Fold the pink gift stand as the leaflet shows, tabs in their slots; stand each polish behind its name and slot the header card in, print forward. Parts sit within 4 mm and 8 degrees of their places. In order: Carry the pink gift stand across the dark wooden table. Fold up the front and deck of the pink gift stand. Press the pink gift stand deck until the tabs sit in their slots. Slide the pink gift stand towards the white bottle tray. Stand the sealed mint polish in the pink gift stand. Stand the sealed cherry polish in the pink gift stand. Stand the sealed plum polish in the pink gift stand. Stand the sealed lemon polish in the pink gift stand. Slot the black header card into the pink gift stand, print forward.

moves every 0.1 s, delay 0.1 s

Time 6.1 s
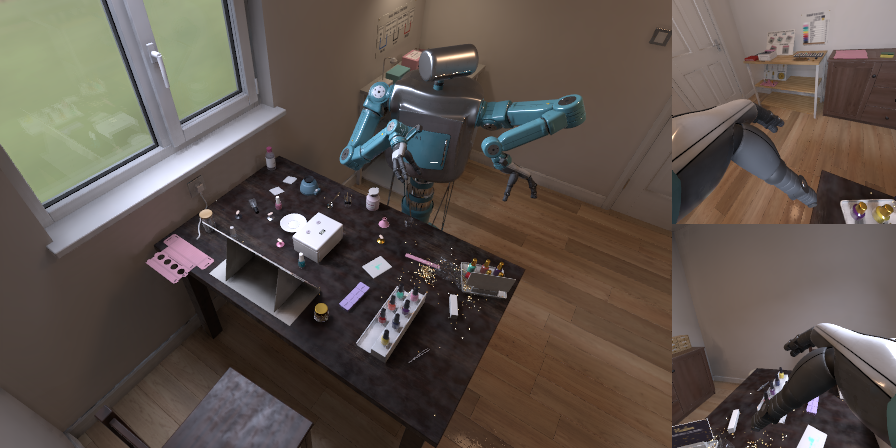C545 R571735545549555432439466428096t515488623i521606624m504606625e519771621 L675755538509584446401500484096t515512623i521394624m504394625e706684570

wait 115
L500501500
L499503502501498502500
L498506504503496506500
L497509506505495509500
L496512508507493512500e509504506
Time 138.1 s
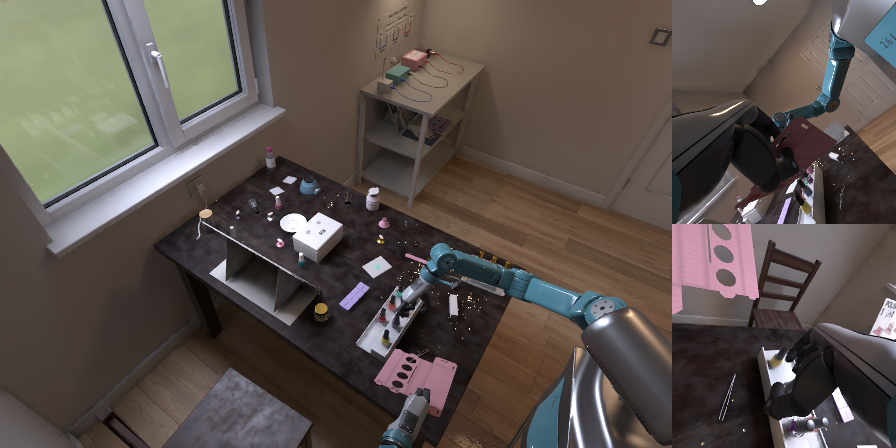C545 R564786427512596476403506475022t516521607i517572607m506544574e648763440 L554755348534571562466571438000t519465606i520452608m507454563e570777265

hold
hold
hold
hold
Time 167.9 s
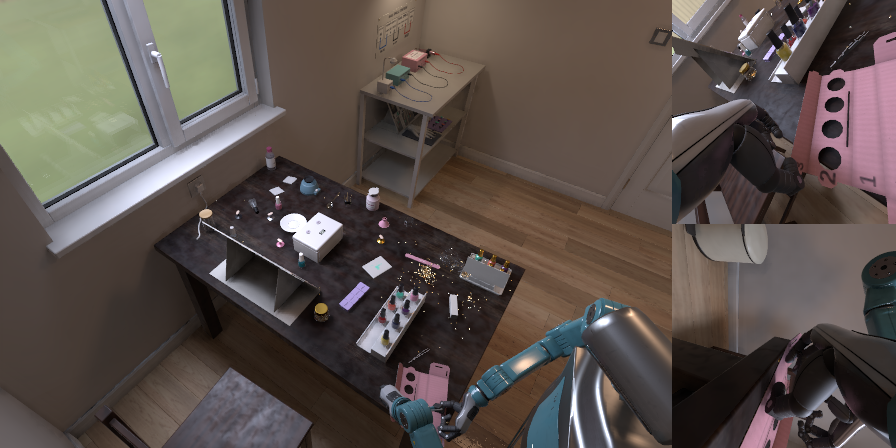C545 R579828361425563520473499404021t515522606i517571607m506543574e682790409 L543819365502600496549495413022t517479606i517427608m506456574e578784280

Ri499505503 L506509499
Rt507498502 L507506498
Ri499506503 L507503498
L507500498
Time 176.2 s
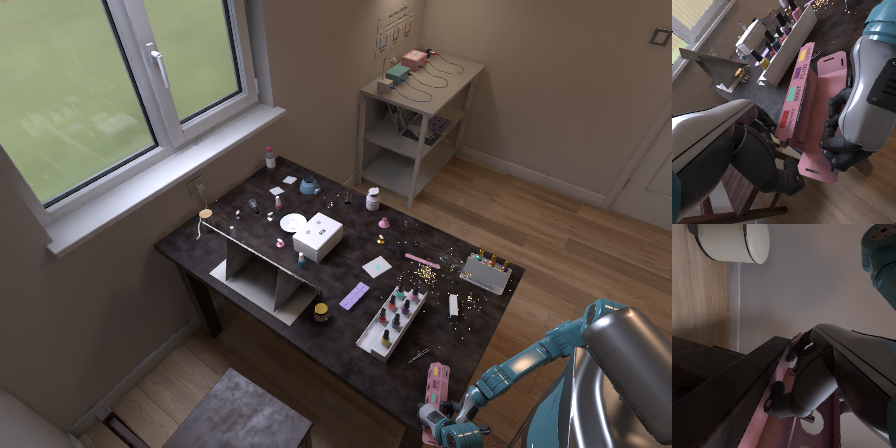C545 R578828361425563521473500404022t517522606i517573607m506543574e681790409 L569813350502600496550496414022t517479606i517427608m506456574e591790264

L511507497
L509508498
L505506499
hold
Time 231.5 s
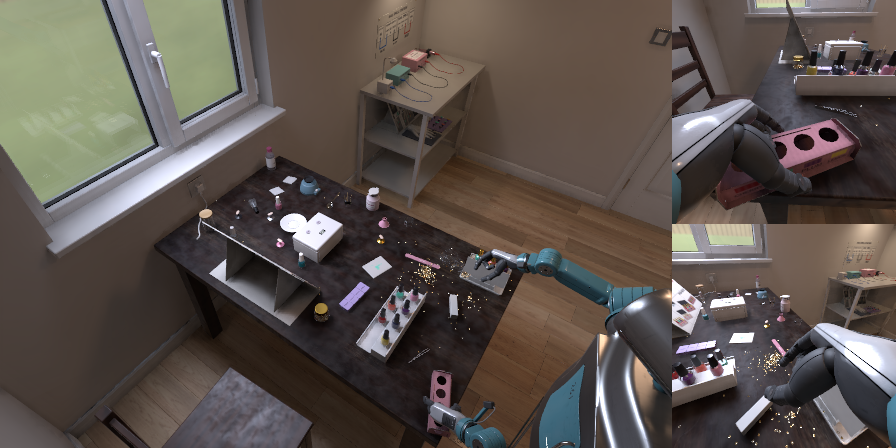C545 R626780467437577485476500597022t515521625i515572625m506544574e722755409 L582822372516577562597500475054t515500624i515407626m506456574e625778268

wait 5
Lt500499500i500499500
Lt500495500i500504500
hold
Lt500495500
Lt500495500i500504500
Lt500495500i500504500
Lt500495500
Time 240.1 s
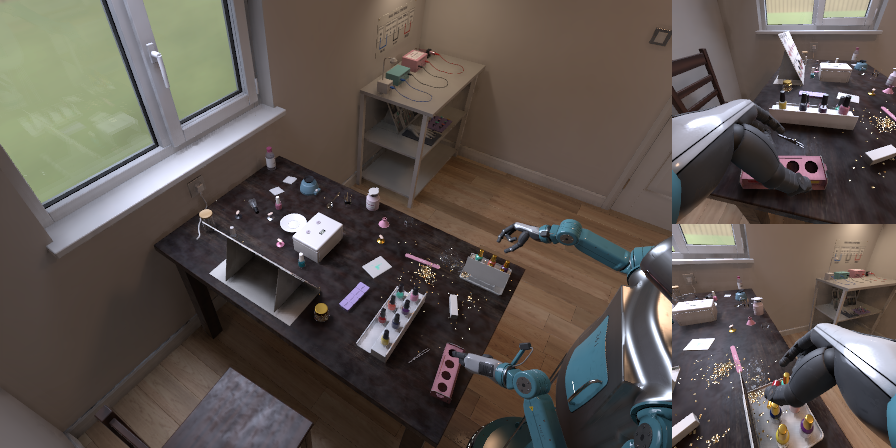C545 R658780502437576485476500597022t515521625i515572625m506544574e753755443 L605790397507576564599501489052t515499625i515408625m506457574e639776294

B490467500
B494478500
L499500498500500499500 B497490500
hold
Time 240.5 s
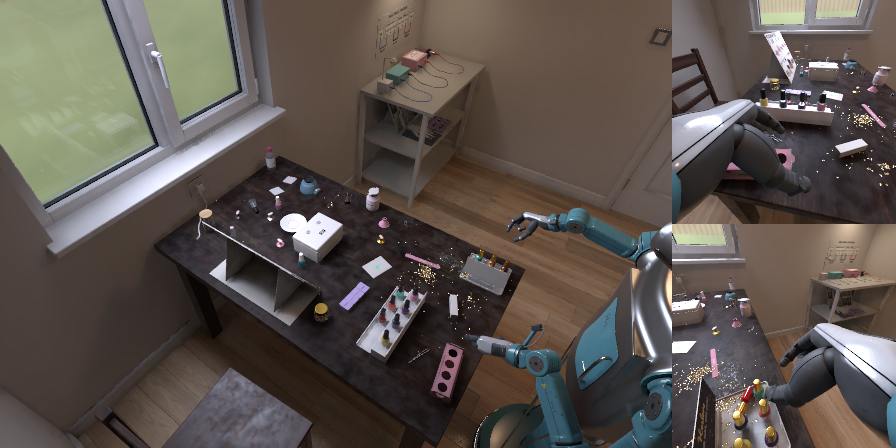C545 R669780514437576485476500597022t515521625i515572625m506544574e764755456 L616790410507577564599501489052t515499625i515408625m506457574e650776306

hold
hold
hold
L500500501
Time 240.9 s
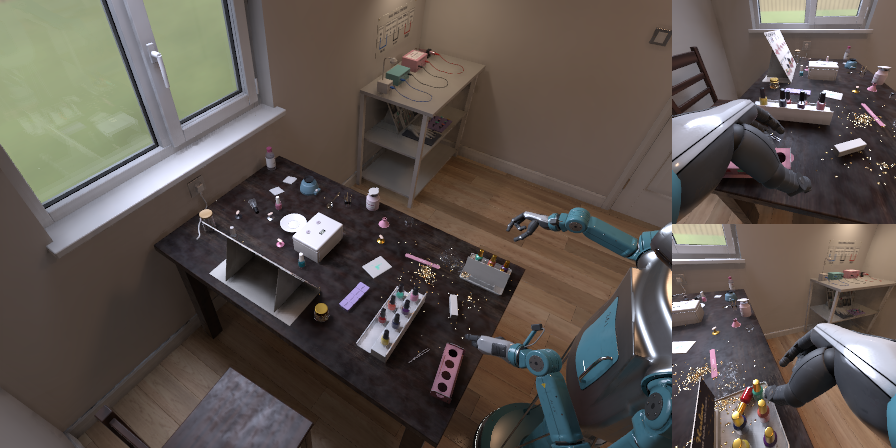C545 R669780514437577485476500597022t515521625i515572625m506544574e764755456 L616790409507577564599500489052t515499625i515408625m506457574e650776307

hold
hold
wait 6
R493512500500508500500 L487497482500502500500t500499500i500502500
R486525501500516500500 L473493463500504500500t500493500i500507500
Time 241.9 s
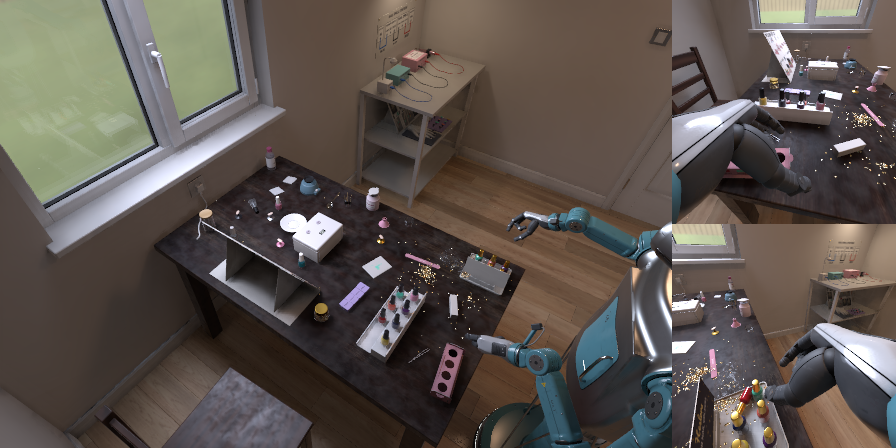C545 R669780514437577485476500597022t515521625i515572625m506544574e764755456 L616790410507577564599500489052t515499625i515408625m506457574e650776307

R481529500500519500500 L466492454500505500500t500489500i500512500e472477450
R481530500500519500500 L467492455500505500500t500489500i500512500e473471449
R480533501500517500500 L468492456500504500500t500489500i500512500e476465451
R478534501500513500500 L468492456500504500500t500490500i500505500
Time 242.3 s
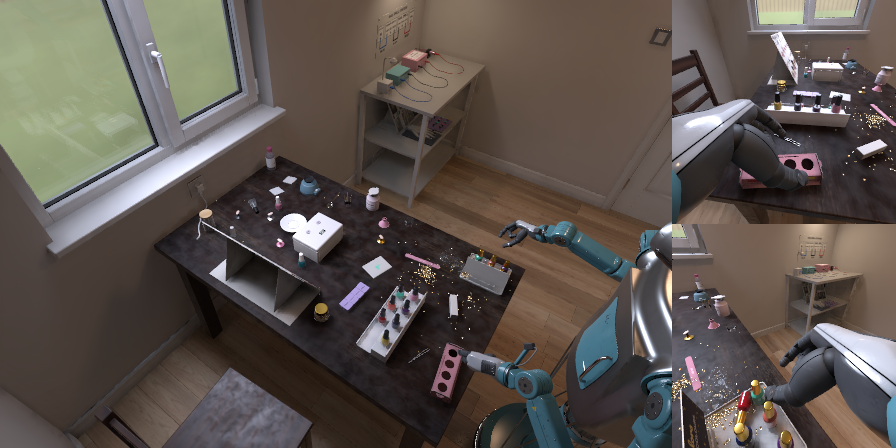C545 R662792515435576501502500600022t515521625i515572625m506544574e749769445 L603787392511577563598500482037t515490625i515419625m506457574e639767288

R478533501501507499500 L468492456500505500500t500492500i500505500
R480531502e479506498 L468492456500505500500t500501500
R485526502500501500500e491501507 L468492456500504500500t500498499i500508499m500500499
R490519502e495500506 L470493459500504500500t500498500i500502500m500500501
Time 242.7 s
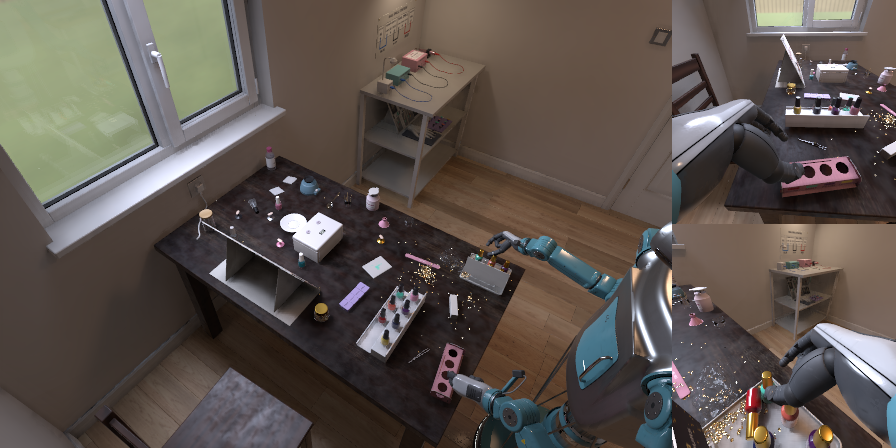C545 R653806516436577509514500599022t515521625i515572625m506544574e735775439 L590784374516577562597500476025t515481625i515426625m506457574e631748269

R495510501 L480495474t500495499i500503499m500499500
Lt500499500i500498500m500500501
Lt500499500
hold
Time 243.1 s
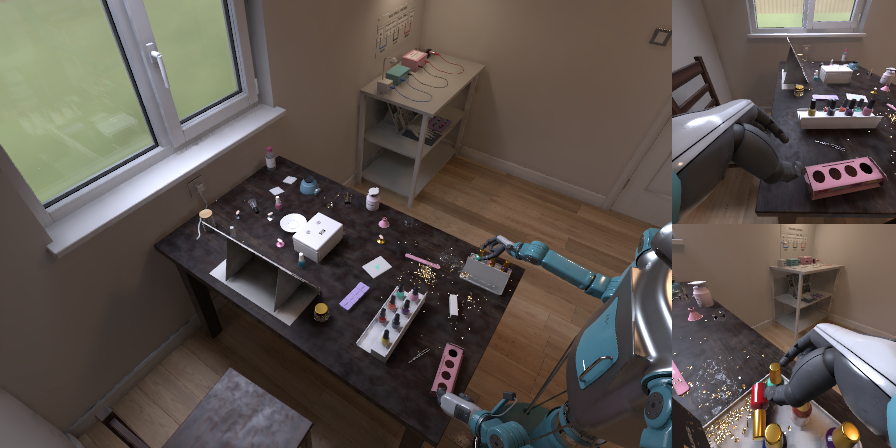C545 R650811517436577509514500599022t515521625i515572625m506544574e733775441 L581782362518577562596500472021t515478624i515429625m506456574e628734261

hold
hold
hold
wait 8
R497498502t500504499i500498500
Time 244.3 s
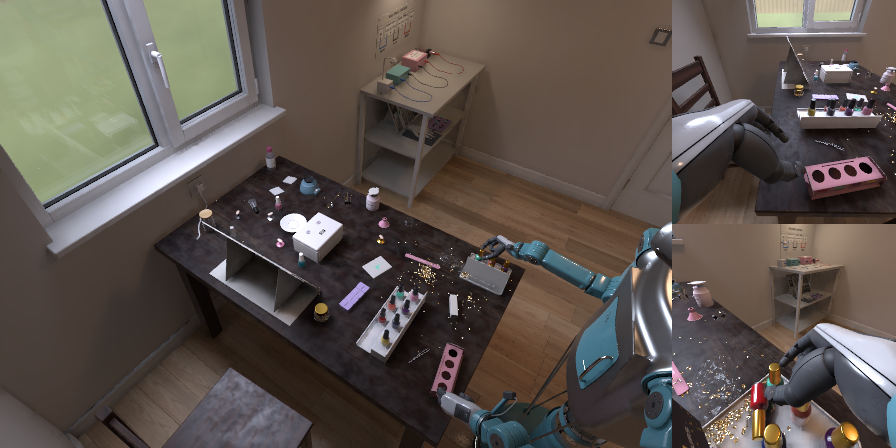C545 R650811517436577509514500599022t515521625i515572625m506544574e733775441 L581782362518577562596500472021t515478624i515428625m506457574e628734261

R495497504t500507499i500496500
Rt500506500
R499499501i500496500
Rt500503500i500496500
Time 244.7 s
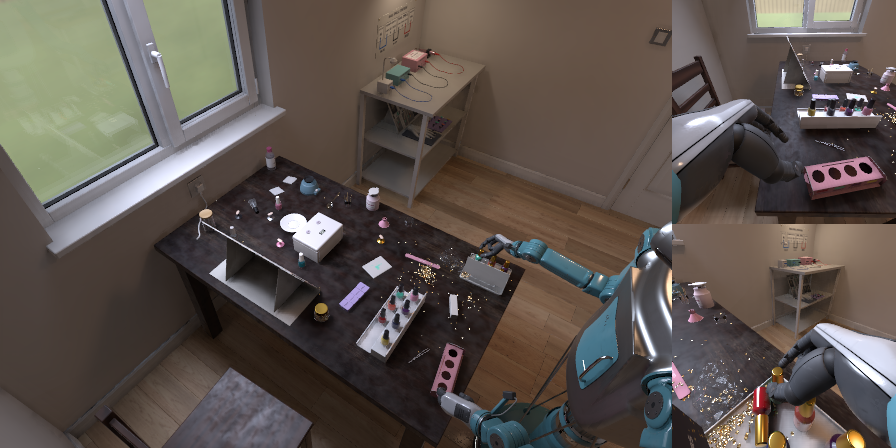C545 R649810518436577509514500599015t515527624i515569625m506543574e732775442 L581782362518577562596500472021t515478624i515428625m506457574e628734261

Rt500504500i500496500
Rt500504500i500496500
R500498500t500504500i500496500
R500487500t500504500i500496500
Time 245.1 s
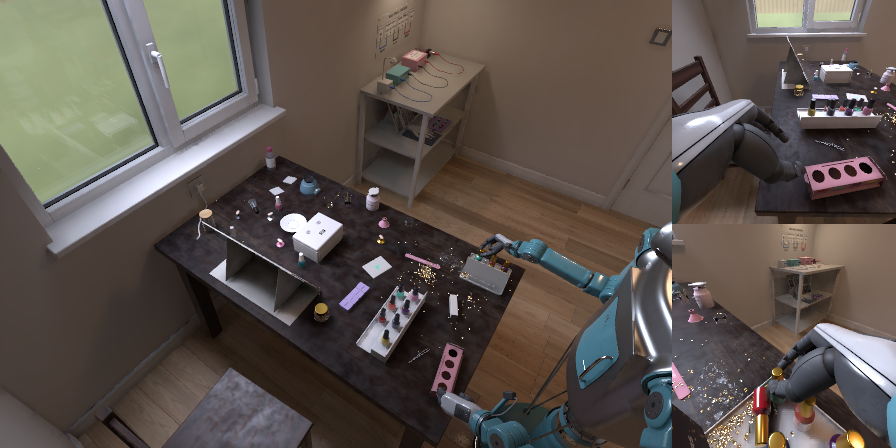C545 R649810518436577509514500599009t515530624i515565625m506543574e732775442 L581782362518577562596500472021t515478624i515428625m506457574e628734261

R500472499500499500500t500504500i500496500
R499458497500498500500t500504500i500496500
R497450495500497500500t500504500i500495500
R495447492500496500500t500504500i501495500e502495519
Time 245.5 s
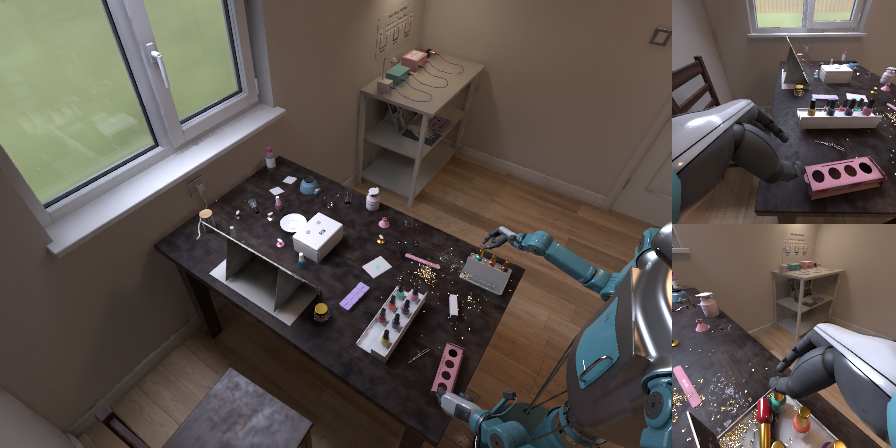C545 R648796517436576508512500599002t515535624i516560625m506543574e733775444 L581782362518577562596500472021t515478624i515428625m506457574e628734261

R493449487500496500500t500504500i501495500e499495519
R488462474500494500500t500504500i501495500
R482476461500493500500t500504500i501495500
R478490453499493500500t500504500i500496500
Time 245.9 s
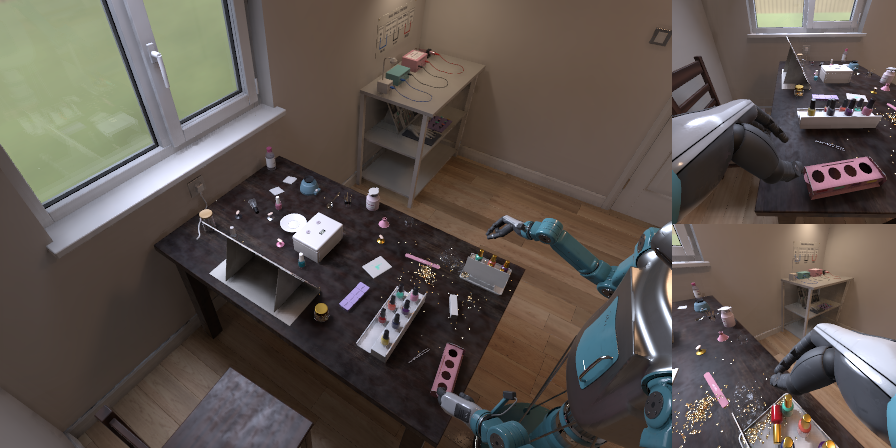C545 R644778508436577504505500600000t515539624i517554626m506543574e733773450 L581782363518577562596500472021t515478624i515428625m506457574e628734261

R476497450499493500500t500504499i500495499
R476501449500492500500t500510497i501490497m500500497e490506482
R477503449500493500500e492504484
R477506450500493500500t500505498i501495498m500500497e494502493
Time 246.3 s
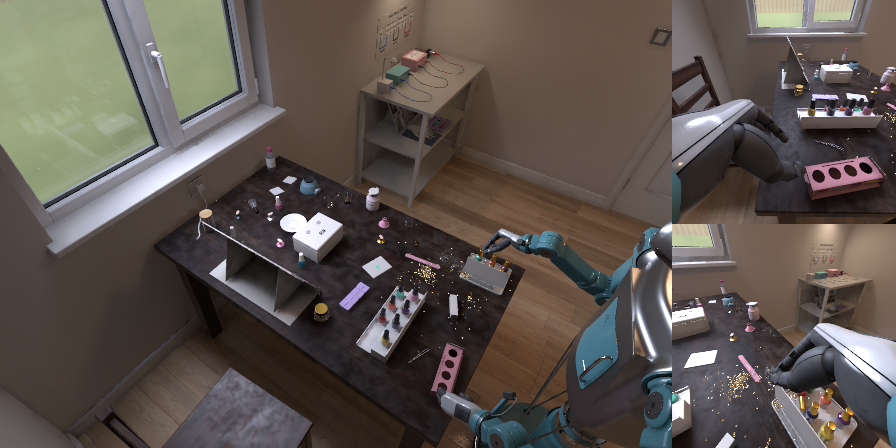C545 R634776487436577497495500600000t515541625i517551626m506543573e728776443 L581782362518577562596500472021t515478624i515428625m506457574e628734261

R476507450500493500500i501496499m500500497e493502495
R477508450499493500500t501504499i501497499m500500497e492501498
R477508450499493500500t500504499i501500500m500500499e489500502
R477509450500494500500t500505498i500498499m500500501e486500504
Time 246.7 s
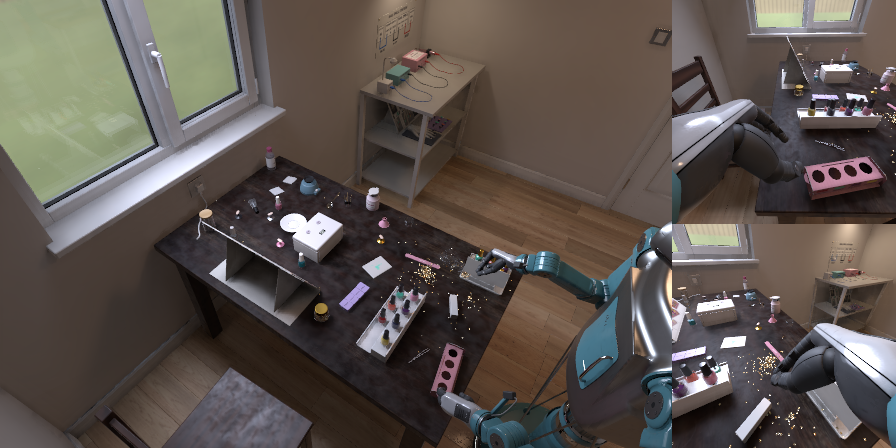C545 R624779465437577491485500599000t515540625i517551625m506544569e724777440 L581782362518577562596500472021t515478624i515428625m506457574e628734261

R477509450500494500500t500503499i499500500m500500502e482500504
R477509450499493500500i499500500m500500503e479500503
R477509450499493500500t500504499i501500500e475498506
R477509450499493500500t500506498i501496499m500500501e470496509
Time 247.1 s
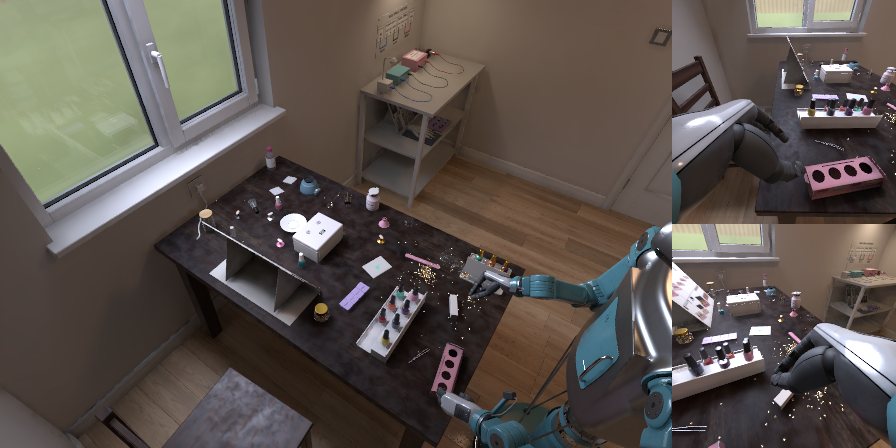C545 R614783443438577485476500597000t515540625i516552626m506543571e717777441 L581782362518577562596500472021t515478624i515428625m506457574e628734261

R477509450500493500500m500500498e469496502
R477509450500493500500m500500497e472499487
R477508450499494500500e476499476
R478510452499494500500i501496499m500500498e478499474
